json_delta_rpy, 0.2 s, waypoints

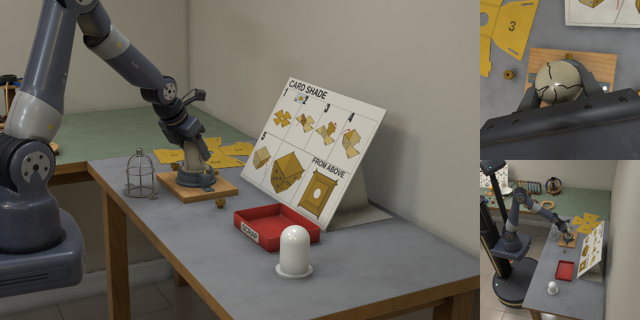R 513 229 94, 49 25 -83, 45 -89 0, 57. Camera -25 -1437 632, 35 89 -30, 93 -37 0

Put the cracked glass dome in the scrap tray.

{"arm": {"position": {"x": 0.1, "y": 0.0, "z": 5.3}, "rotation": {"roll": 0.1, "pitch": 0.0, "yaw": 0.0}, "grip": 0.47}}
